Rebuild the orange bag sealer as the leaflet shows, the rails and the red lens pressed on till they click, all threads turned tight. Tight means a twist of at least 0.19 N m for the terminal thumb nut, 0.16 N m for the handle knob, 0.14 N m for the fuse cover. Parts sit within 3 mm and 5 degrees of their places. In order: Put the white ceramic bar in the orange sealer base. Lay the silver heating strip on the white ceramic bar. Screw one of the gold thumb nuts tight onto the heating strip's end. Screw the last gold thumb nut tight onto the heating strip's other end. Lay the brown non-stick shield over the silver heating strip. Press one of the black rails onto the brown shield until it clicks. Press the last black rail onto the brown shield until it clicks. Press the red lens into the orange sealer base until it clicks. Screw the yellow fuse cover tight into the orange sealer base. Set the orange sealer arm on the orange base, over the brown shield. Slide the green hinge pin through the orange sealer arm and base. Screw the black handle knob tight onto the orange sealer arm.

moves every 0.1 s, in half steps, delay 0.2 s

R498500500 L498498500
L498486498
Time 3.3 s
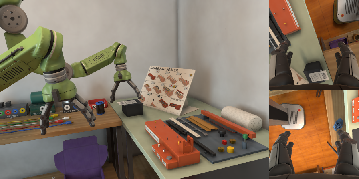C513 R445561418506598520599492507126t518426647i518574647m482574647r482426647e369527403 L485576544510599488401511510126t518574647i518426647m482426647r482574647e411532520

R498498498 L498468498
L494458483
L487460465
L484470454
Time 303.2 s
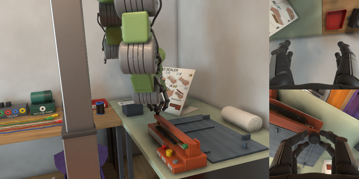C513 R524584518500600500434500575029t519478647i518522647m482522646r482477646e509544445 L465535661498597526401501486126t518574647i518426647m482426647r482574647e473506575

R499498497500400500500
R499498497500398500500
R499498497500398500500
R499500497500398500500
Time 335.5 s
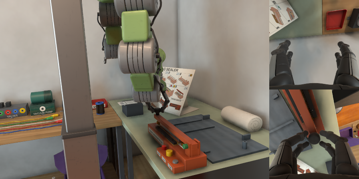C513 R524585518500600499400500508031t518477647i518523646m482523647r482476647e509543445 L465535661498597526401501486126t518574647i518426647m482426647r482574647e473506575

R499500497
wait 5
Rt500506500i500495500m500494500r500506500
Ri500490500r500511500
Rt500506499i500494500m500494499r500505500
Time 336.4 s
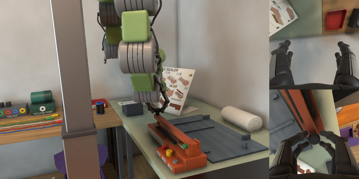C513 R524585518500600499400500508031t518477647i518523646m482523647r482476647e509543445 L465535661498597526401501486126t518574647i518426647m482426647r482574647e473506575

Rt500506500i500495500m500494500r500505500
Rt500503499i500497499m500496499r500503499
Rt500507497i500489496m500490496r500511496
Rt500511494i500483492m500484492r500517492
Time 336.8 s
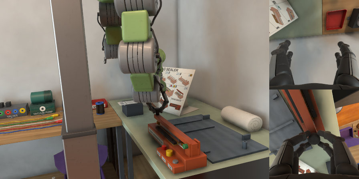C513 R524585518500600499400500508017t518484647i518517647m482516647r482484647e509543445 L465535661498597526401501486126t518574647i518426647m482426647r482574647e473506575

Rt500512495i500483493m500484493r500517493
Ri500484493
Rt500510496
R499498497502514501500t500511495i500483492m500485493r500516493
R499498497502540501500t500510496i500484493m500486494r500514494
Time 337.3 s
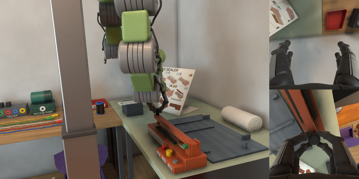C513 R524586518500600499400500508011t519487646i518514645m482513645r482488645e509543445 L465535661498597526401501486126t518574647i518426647m482426647r482574647e473506575

R499498497500560500500t500512495i500482492m500484493r500516493
R499498497500566500500t499513494i500481491m500481491r500519490
R499498497500550500500t499514493i500480490m500479490r500521489
R499498497500526500500t499515493
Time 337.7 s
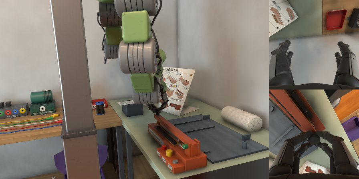C513 R524586518500600500408500539008t519487645i518511645m482512645r482489645e509544445 L465535661498597526401501486126t518574647i518426647m482426647r482574647e473506575

Rt499516493i500480490m500478490r500520490
hold
hold
hold
R495498496
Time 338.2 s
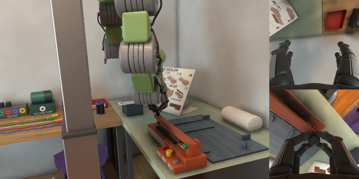C513 R525586518500600500415500552006t519488645i518509644m482511645r482491644e509545445 L465535661498597526401501486126t518574647i518426647m482426647r482574647e473506575

hold
R495498496
hold
R495498496500506500500
hold
R497498497
